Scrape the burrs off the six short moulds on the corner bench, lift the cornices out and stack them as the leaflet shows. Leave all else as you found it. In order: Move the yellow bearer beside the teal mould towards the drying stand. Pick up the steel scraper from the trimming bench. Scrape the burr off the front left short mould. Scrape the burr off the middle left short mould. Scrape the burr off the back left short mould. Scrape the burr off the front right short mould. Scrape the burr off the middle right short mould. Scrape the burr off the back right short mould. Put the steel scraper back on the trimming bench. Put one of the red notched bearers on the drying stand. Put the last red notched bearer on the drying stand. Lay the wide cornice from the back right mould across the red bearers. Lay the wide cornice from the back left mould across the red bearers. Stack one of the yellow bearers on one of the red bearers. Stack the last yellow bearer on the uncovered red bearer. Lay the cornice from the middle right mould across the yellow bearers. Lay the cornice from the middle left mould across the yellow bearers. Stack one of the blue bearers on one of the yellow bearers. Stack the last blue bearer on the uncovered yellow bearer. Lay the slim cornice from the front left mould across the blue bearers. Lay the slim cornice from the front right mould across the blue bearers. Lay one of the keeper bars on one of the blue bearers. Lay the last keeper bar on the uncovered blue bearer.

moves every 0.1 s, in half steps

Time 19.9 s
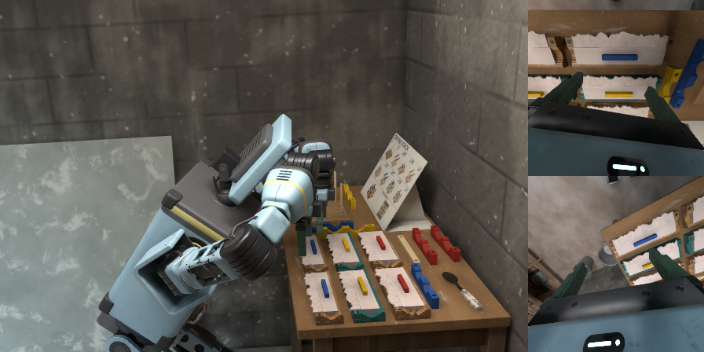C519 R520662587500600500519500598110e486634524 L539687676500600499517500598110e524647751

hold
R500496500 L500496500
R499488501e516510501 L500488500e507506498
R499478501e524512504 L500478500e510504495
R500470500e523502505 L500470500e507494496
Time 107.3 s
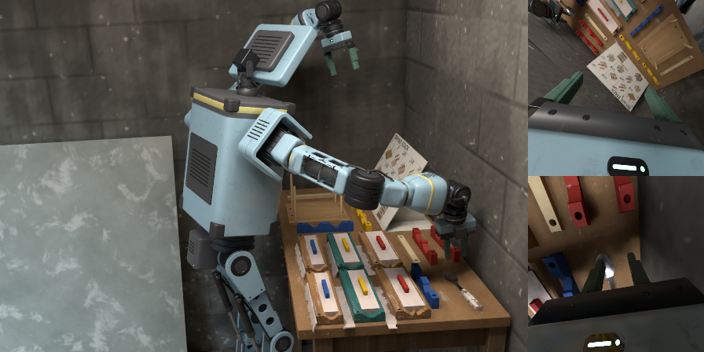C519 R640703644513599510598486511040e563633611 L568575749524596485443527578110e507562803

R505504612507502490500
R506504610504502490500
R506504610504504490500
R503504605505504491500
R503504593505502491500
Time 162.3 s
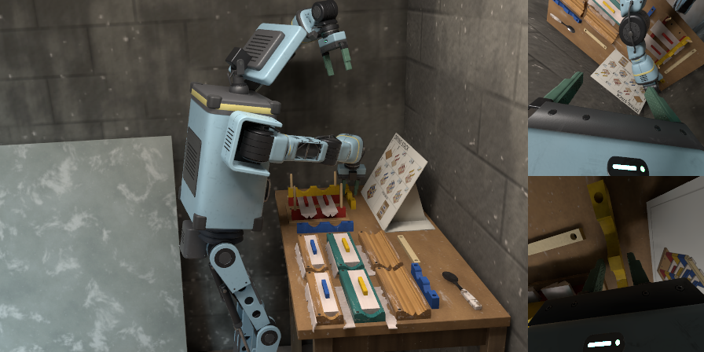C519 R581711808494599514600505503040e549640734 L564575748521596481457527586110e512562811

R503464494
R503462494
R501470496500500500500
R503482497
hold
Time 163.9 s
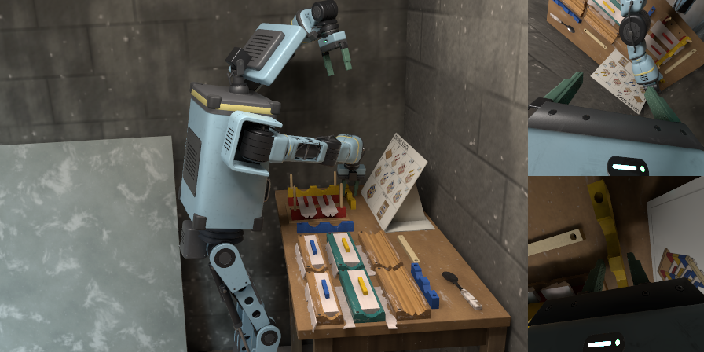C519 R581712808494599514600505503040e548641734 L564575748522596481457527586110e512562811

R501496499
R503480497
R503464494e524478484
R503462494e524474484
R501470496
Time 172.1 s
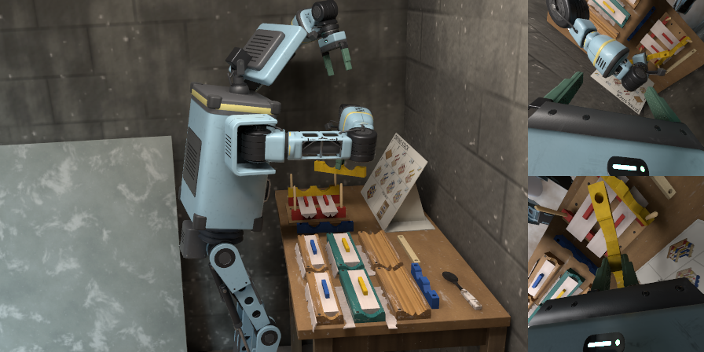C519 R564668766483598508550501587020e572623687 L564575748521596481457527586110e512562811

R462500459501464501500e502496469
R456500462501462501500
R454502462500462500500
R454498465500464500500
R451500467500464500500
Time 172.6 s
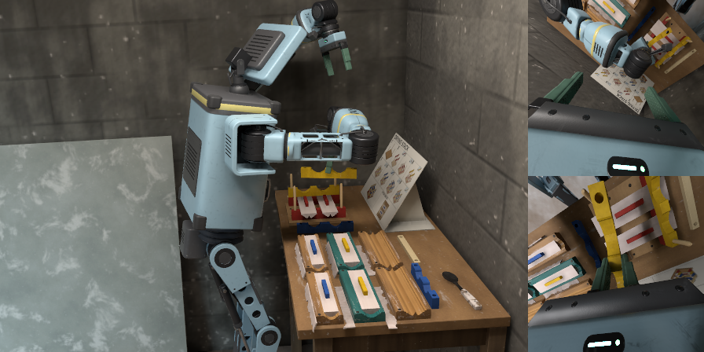C519 R552668756481598503517500599020e572623680 L564575748522596481457527586110e512562811

R450500469500466500500
R457500476501472501500
R468500484501478501500
R483500492
hold
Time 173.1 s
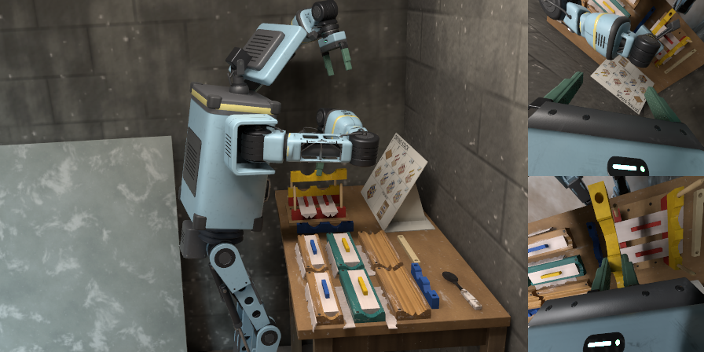C519 R543668751481598500497500600020e572624678 L564575748521596481457527586110e512562811

hold
hold
R499510513
R499522524
R499528521
R499530513
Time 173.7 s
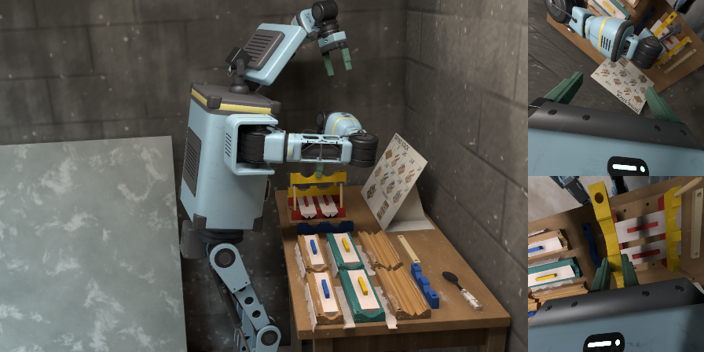C519 R543672755481598500497500600020e572626681 L564575748521596481457527586110e512562811

R500530506500498500500
R500526500
R500514500
R500504500
hold
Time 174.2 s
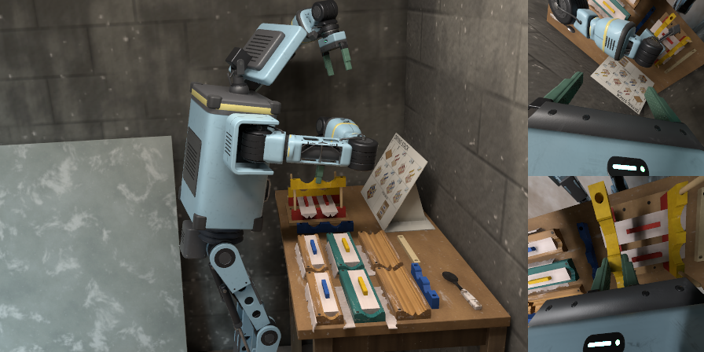C519 R543677756481598500496500600020e572629682 L564575748522596481457527586110e512562811

hold
R500518500
R500540500
R500560500
R501570501e494530497
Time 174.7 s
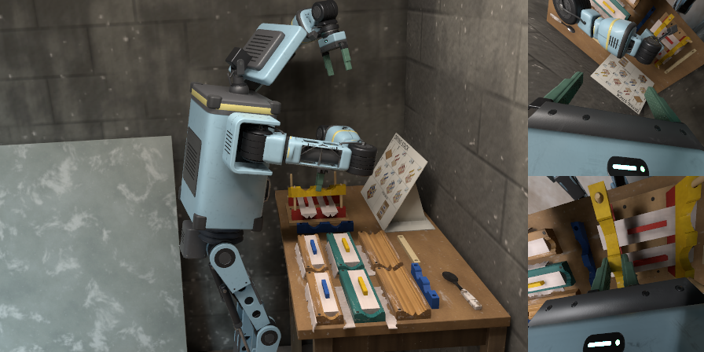C519 R543687756481598499496500600020e571634682 L564575748521596481457527586110e512562811

R500566500
R500552500
R500538500500502500500
R500524500500502500512
R500512500
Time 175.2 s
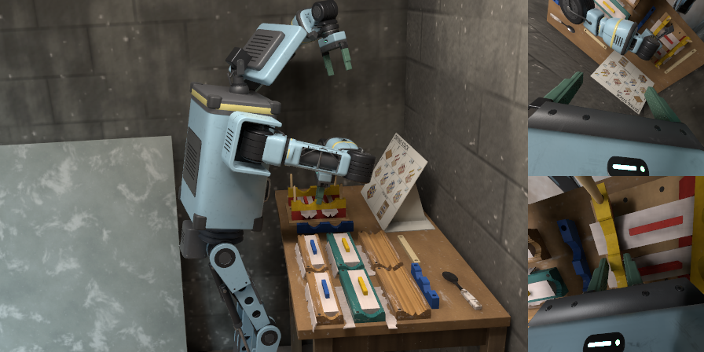C519 R543699756481598499497500600032e570640681 L564575748522596481457527586110e512562811

hold
hold
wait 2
R500476500
R501448499500498500500
R504426487500496500500
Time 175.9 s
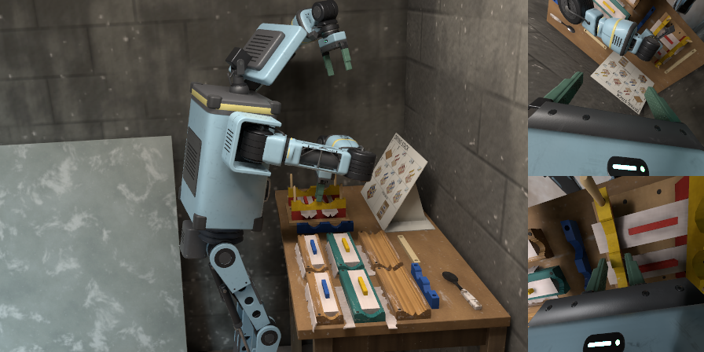C519 R543693756481598499497500600032e570637681 L564575748521596481457527586110e512562811

R505420469500490500500
R511442436499480499500
R513472408499472499500e498472418
R515494393500466500500e490482403
R517502392500466500500
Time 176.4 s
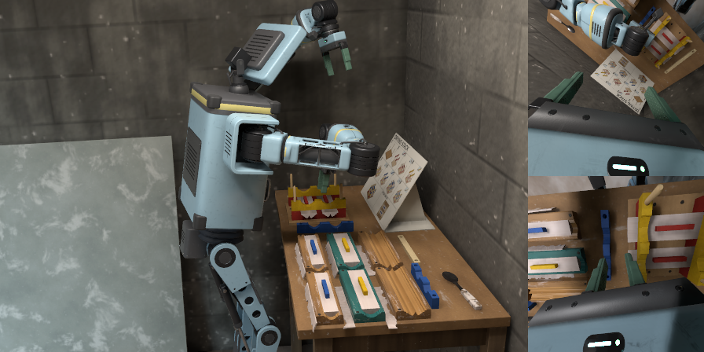C519 R545681737483598496476500597032e570629664 L564575748522596481457527586110e512562811

R515510393500466500500
R515510396500466500500
R514514395497466500500
R515516393499466499500
R517516395500468500500
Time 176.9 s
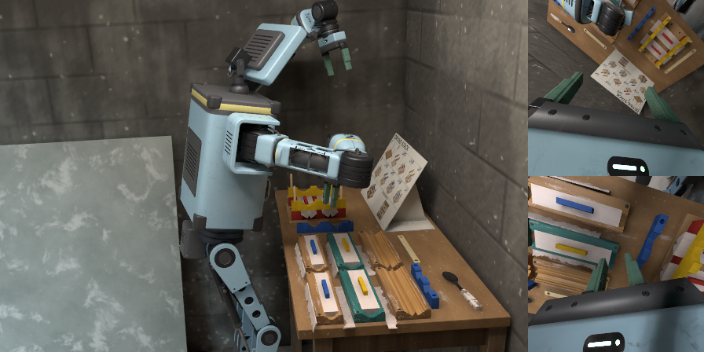C519 R549684708486599491447500585032e559628636 L564575748522596481457527586110e512562811

R517516395500468500500
R515516396500466500500
R517516395500466500500
R517518395499466499500
R515518396499466499500
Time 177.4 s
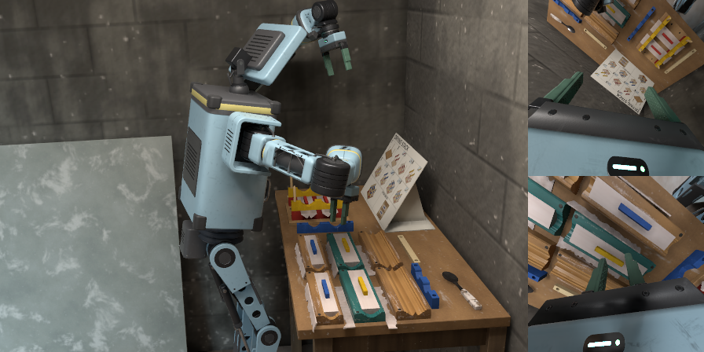C519 R553689679489599488423500564032e538624613 L564575748522596481457527586110e512562811

R515516396500466500500
R518516396501466499500
R517516395501466499500
R515516396500466500500
R515516396500466500500e424484475
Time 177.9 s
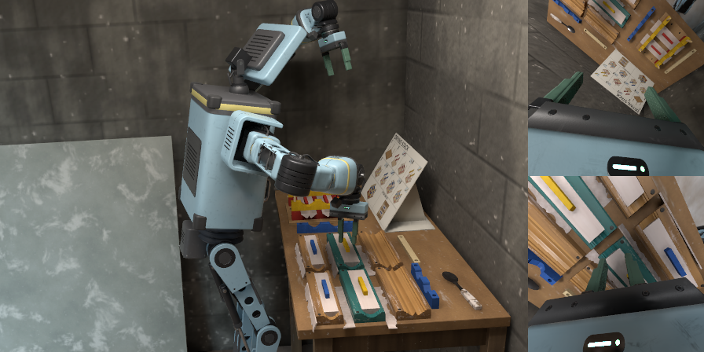C519 R557693650494599486407500537032e514617601 L563575748522596481457527586110e512562811

R517516398500466500500
R517518398503466500500
R517516398503466500500
R516516405500468500500
R513514416500472500500
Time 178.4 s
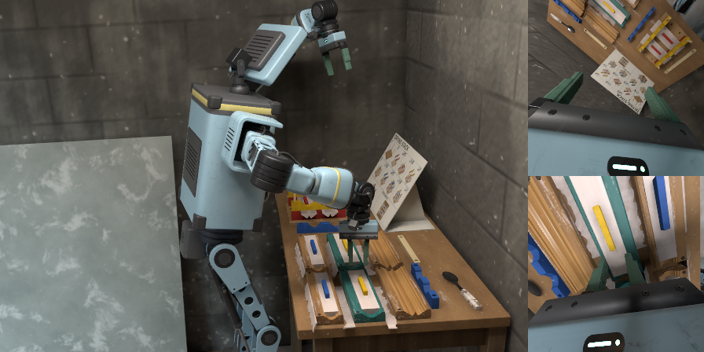C519 R561698622499599486400500506032e500613598 L563575748522596481457527586110e512562811

R510510437500478500500
R506506459500486500500e486502498
R502502480
R501500496
R500500500499500499500
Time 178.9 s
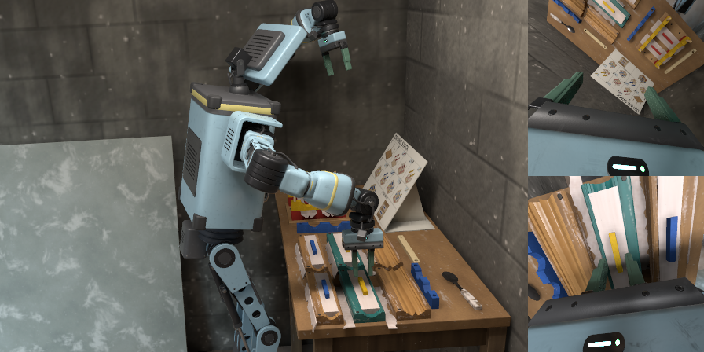C519 R563699612500599486400500495032e497613597 L563575748521596481457527586110e512562811

R501500501
hold
R500502500
R500514500
R499526499500502500500
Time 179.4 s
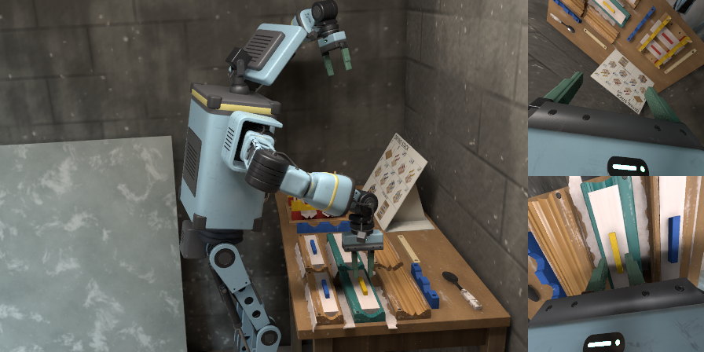C519 R563701612501599486400500495032e497613597 L563575748522596481457527586110e512562811

R500532497
R500532497500502500500
R500526497
R500520497
R500512497
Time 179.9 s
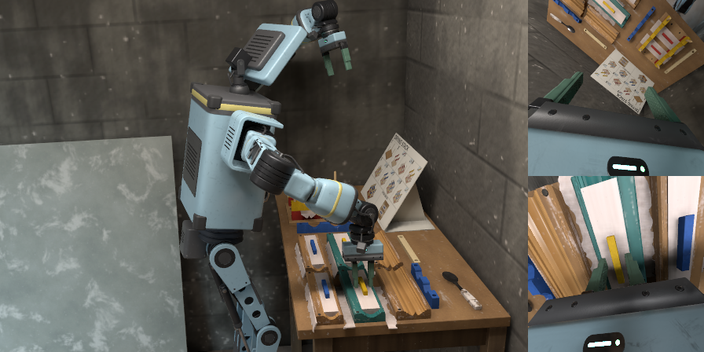C519 R563709611501599486400500496032e501614598 L564575748522596481457527586110e512562811

hold
hold
R499500501500500500468
hold
R500500500
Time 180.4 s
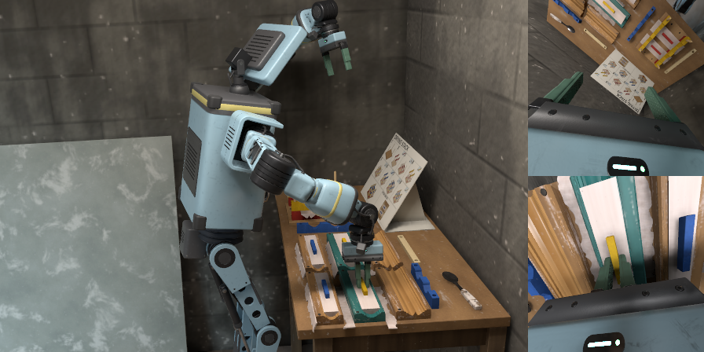C519 R562709611501599486400500496012e501614598 L563575748522596481457527586110e512562811

hold
hold
hold
R501490499
R501480501
R500464506
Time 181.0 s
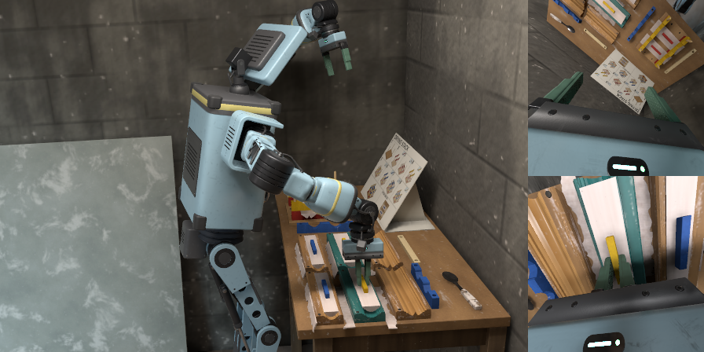C519 R563706611501599486400500496012e500613598 L564575748521596481457527586110e512562811

R499454516
R497458550
R495470586
R496478603e534516505
R494482605e541520506
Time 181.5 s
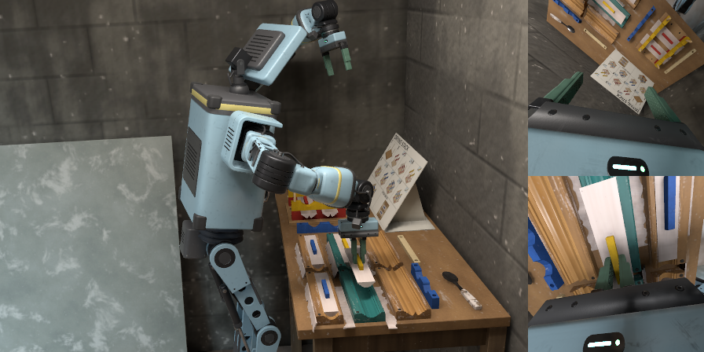C519 R562697630501599486400500496012e502614598 L564575748521596481457527586110e512562811

R493484606e551522510
R493486606e563520515
R495486608
R493488606
R493488606
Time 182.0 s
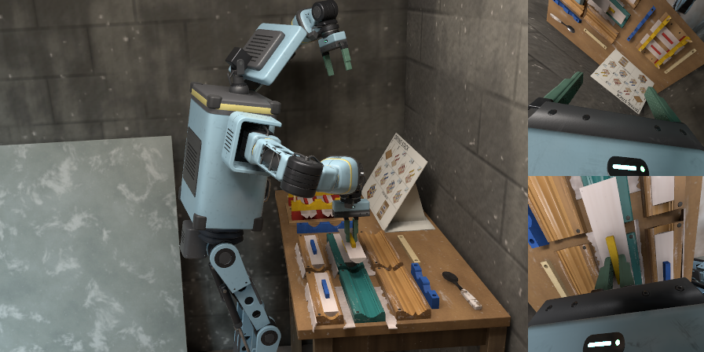C519 R561693660501599486400500496012e520619603 L564575748521596481457527586110e512562811

R495488608
R495490608
R493490606
R490490606e590520577
R487488606e587516585
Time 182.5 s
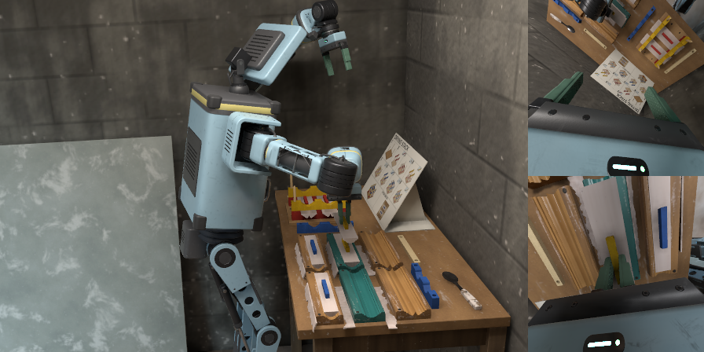C519 R559691689500599486400500496012e545626619 L564575748522596481457527586110e512562811

R486488605e580516593
R480490605e571518600
R477488605501500499500e561516604
R476488604e553514610
R472490603e546512612
